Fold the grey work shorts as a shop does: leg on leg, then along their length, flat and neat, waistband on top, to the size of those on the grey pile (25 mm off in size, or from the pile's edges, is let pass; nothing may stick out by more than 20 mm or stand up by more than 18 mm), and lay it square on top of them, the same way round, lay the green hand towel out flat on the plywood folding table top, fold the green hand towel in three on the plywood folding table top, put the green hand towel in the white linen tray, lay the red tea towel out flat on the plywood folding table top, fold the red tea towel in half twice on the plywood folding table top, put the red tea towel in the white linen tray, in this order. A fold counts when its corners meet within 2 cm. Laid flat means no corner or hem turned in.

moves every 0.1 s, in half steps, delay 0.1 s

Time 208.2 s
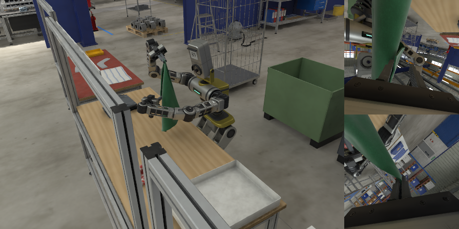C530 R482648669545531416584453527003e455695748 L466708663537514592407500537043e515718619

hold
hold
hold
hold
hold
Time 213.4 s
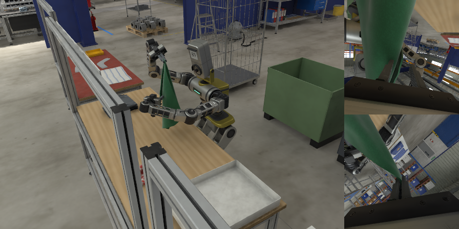C530 R482648669545531416584453527003e455695748 L469709668537514592407500537043e518721615

hold
hold
hold
hold
L497500500500500500489
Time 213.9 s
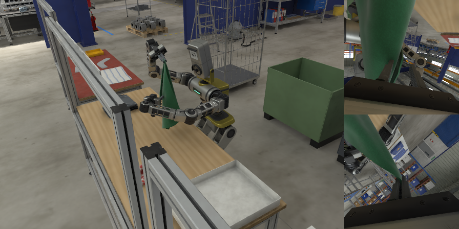C530 R482648669545531416584453527003e455695748 L469709668537514592407500537043e518721615

L496500502500500500482
L496500505
L498500506500500500497
L501500506
L503502507
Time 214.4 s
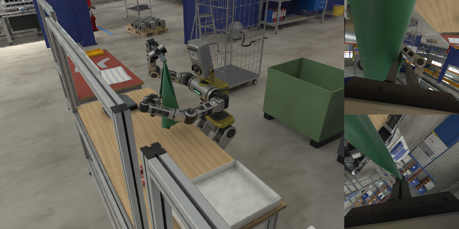C530 R482648669545531416584453527003e455695748 L468709669537514592407500537022e517720616

L503502507
L501502506
L502500504
L503500507
L503500507
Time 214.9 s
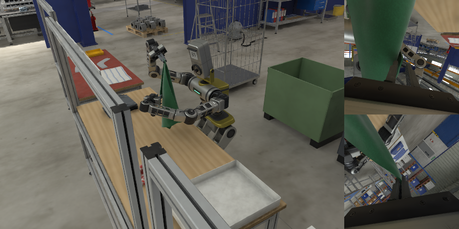C530 R482648669545531416584453527003e455695748 L469709671537514592407500537022e518721616

L504502505
hold
L500500500
hold
hold
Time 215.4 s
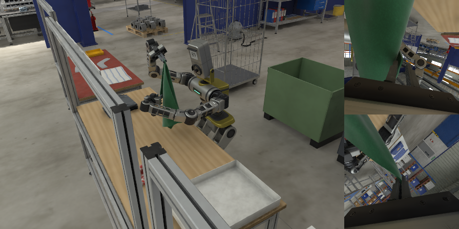C530 R482648669545531416584453527003e455695748 L469710672537514592407500537022e518721615

hold
L501500506
L500500510
L500502510
L500502510
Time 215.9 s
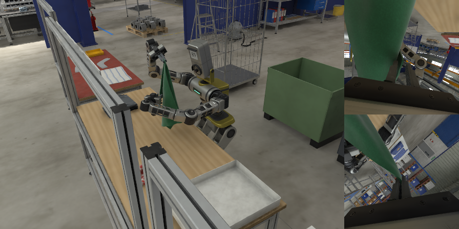C530 R482648669545531416584453527003e455695748 L469710673537514592407500537022e518722615

hold
hold
L500500500500500500493
L502500501
hold
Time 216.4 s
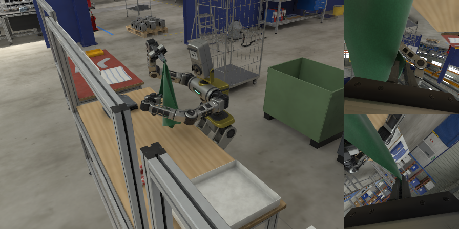C530 R482648669545531416584453527003e455695748 L469710674537514592407500537015e518722615

hold
L500500500500500500494
hold
hold
hold
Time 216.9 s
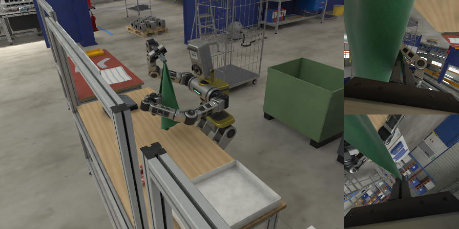C530 R482648669545531416584453527003e455695748 L469710675537514592407500537007e518722615

L500500500500500500495
hold
hold
hold
hold
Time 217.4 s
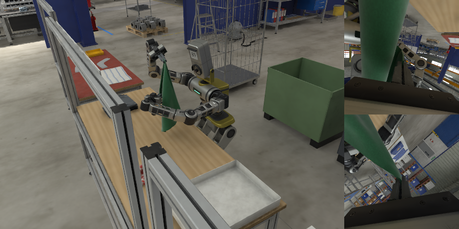C530 R482648669545531416584453527003e455695748 L469710675537514592407500537003e518722615

hold
hold
hold
hold
hold
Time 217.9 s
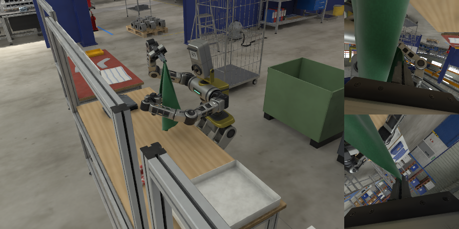C530 R482648669545531416584453527003e455695748 L469710675537514592407500537003e518722615

hold
L495498489500494500500e513494489
L492494477499486502500
L493492473497484500500
L493494473497484500500
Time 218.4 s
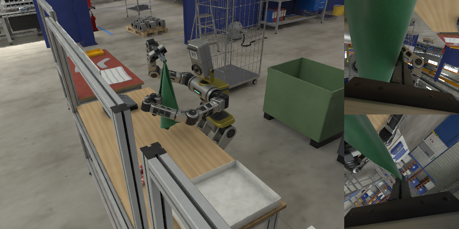C530 R482648669545531416584453527003e455695748 L468709672532514594405499532003e520721613

L492494474499482502500
L493492473500482500500
L491492471498484499500
L491494471497484500500
L491494471497484500500
